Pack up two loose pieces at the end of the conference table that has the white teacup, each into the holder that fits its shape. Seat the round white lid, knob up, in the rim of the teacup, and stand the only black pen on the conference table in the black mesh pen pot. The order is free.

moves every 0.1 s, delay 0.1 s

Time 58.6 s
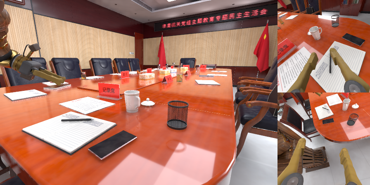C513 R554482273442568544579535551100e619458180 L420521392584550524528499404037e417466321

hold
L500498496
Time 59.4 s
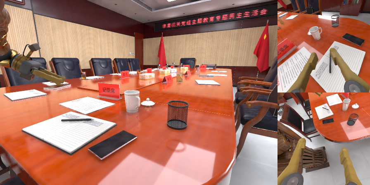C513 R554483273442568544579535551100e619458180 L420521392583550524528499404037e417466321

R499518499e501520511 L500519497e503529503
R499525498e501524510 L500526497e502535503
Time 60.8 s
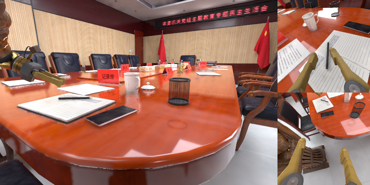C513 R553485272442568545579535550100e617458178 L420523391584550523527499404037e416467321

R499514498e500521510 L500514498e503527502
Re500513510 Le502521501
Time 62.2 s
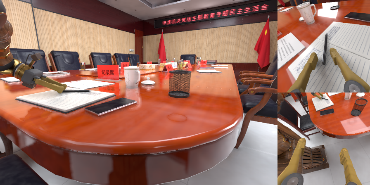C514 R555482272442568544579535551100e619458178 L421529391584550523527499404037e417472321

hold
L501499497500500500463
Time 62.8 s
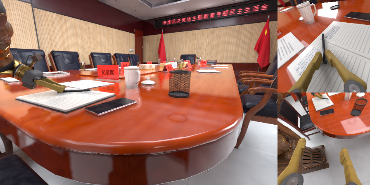C514 R555482272442568544579535551100e619458178 L421530391584550523527499404008e417473321

hold
hold
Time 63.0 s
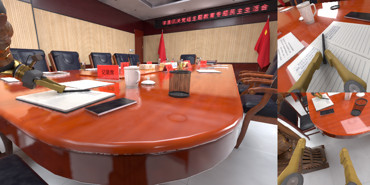C514 R555482272442568544579535551100e619458178 L421530391584550523527499404008e417473321

hold
L501487497
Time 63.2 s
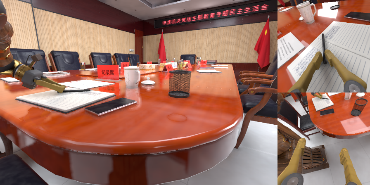C514 R555482272442568544579535551100e619458178 L421530391584550523527499404008e417473321

L503474498499499499500
L514462500493496494500
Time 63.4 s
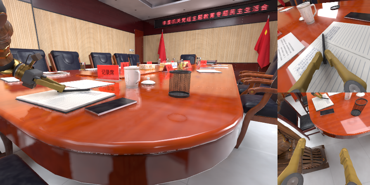C514 R555482272442568544579535551100e619458178 L421528391584550523527499404008e417472321

R499499499 L525458502486491487500
L535460505479487480500
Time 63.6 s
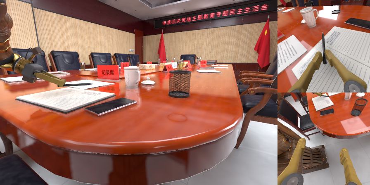C514 R555482272442568544579535551100e619458178 L423521391585548524530494405008e418468321

L538464506475484476500
L540468507473483474500
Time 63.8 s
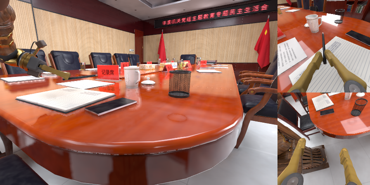C514 R555482272442568544579535551100e619458178 L429515392588541525536479409008e420464320

L540472508472482474500
L541475508472482474500
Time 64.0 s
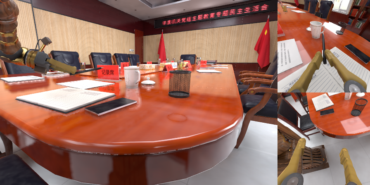C514 R555482272442568544579535551100e619458178 L436510394591531529540459418008e423460320

L541477508472483474500
L540479509472483474500
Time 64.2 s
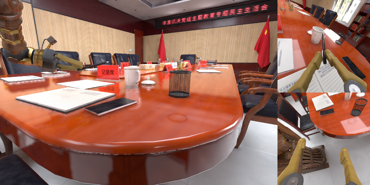C514 R555482272442568544579535551100e619458178 L443506396591523534540440431008e426456320

L540480510472483474500
L540482510472482474500e518487497
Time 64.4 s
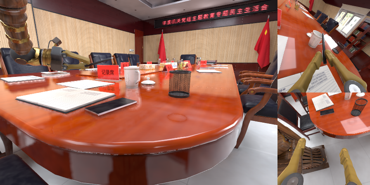C514 R555482272442568544579535551100e619458179 L450502398591514540536424446008e429452319

L540483510472482474500
L539485511472482474500
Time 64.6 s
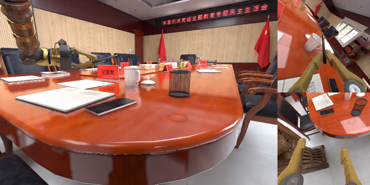C514 R555482272442568544579535551100e619458178 L457499400588508548528412463008e431449317

L539486511472482474500
L538488512472482474500
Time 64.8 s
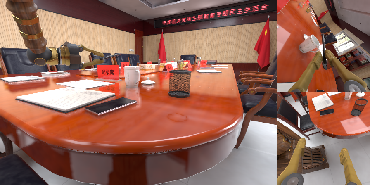C514 R555482272442568544579535551100e619458179 L463497402583503556517403480008e433444316

L538488512472482474500
L538490513472483475500
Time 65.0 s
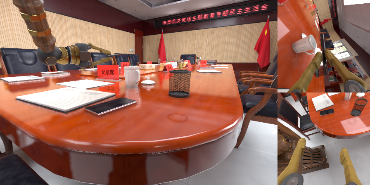C514 R555482272442568544579535551100e619458179 L470495404577500564502400498008e436441314

L538492513472483475500
L538493513472482475500
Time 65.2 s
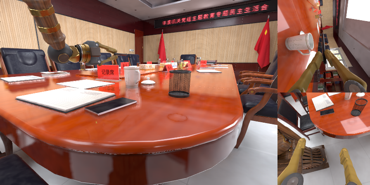C514 R555482272442568544579535551100e619458179 L477493407570500571487402513008e439438313

L537494514472482474500
L537495514472482474500
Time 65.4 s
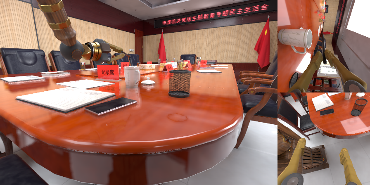C514 R555482272442568544579535551100e619458179 L483492410563503578471408527008e442436311

L537497515472482474500
L536499516472482474500
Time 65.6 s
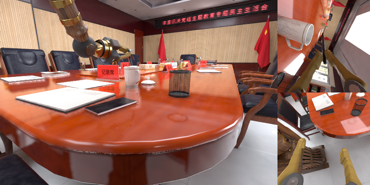C514 R555482272442568544579535551100e619458179 L489492413555507583454419537008e445435310

L536502518472482474500
L534505520472482474500
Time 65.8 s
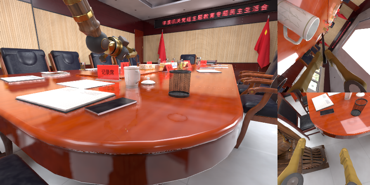C514 R555482272442568544579535551100e619458179 L496492416548513587438434543008e449434309

L532509522473483475500
L528512523476485478500
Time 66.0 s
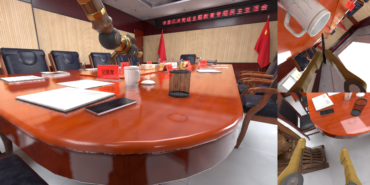C514 R555482272442568544579535551100e619458178 L502493419541521589425452546008e453436310

L523516524481488483500
L515518524488492489500
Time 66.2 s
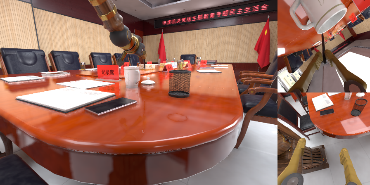C514 R555482272442568544579535551100e619458178 L507495424536528589416469544008e458439311

L508518523
L502513521
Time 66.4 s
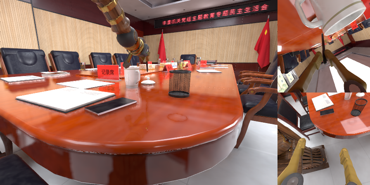C514 R555482272442568544579535551100e619458178 L510499428534533588412478542008e462444313

L499508519
L498504516
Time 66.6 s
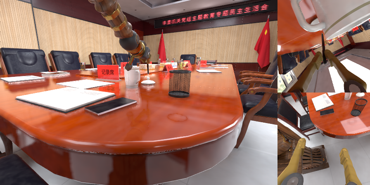C514 R555482272442568544579535551100e619458178 L511501432534533588412479542008e464450315

L497502511
L497501505
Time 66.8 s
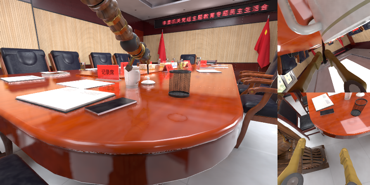C514 R555482272442568544579535551100e619458178 L511502435534533588412479542008e464455317

hold
hold
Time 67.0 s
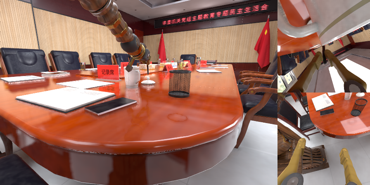C514 R555482272442568544579535551100e619458178 L511503437534533588412479542008e464458318

hold
hold
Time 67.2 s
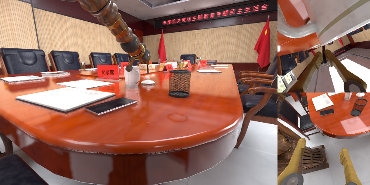C514 R555482272442568544579535551100e619458178 L511503437534533588412478542008e464459318

hold
hold
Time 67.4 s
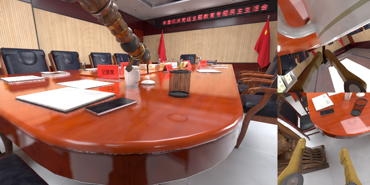C514 R555482272442568544579535551100e619458178 L511503437534533588412478542008e464459318

L496503497500500500500
L494508499
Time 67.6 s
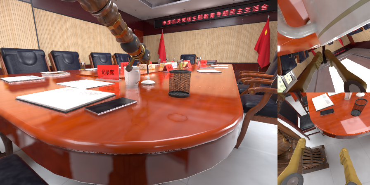C514 R555482272442568544579535551100e619458178 L511503437534533588412478542008e464459318

L493512499
L494511498
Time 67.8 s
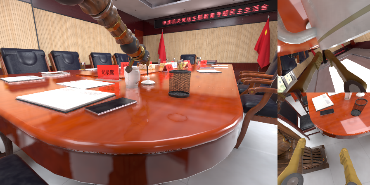C514 R555482272442568544579535551100e619458179 L510504438534533588412479542008e464460319

L496508495
L498504493
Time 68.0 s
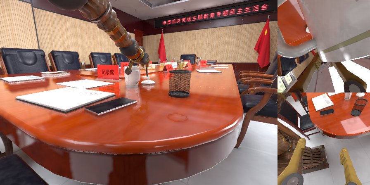C514 R555482272442568544579535551100e619458178 L510507439534533588412479542008e463463320

L500501491
L501500489
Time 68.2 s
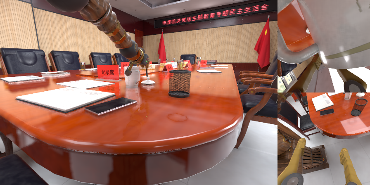C514 R555482272442568544579535551100e619458178 L509508438534533588412478542008e463463320

L502499487
L502499486
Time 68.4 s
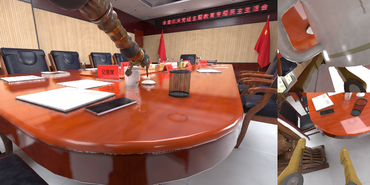C514 R555482272442568544579535551100e619458178 L510508437534533588412478542008e464462319

L503499485
L503498485
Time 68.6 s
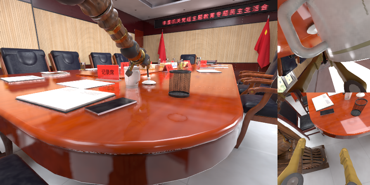C514 R555482272442568544579535551100e619458178 L511508436534532588412478542008e464460319

L504498484
L504498483
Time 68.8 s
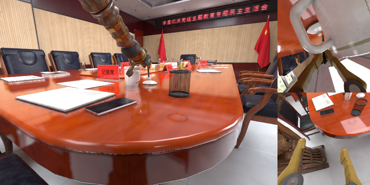C514 R555482272442568544579535551100e619458178 L512508434534533588412478542008e465458318

L504499483
L504499483
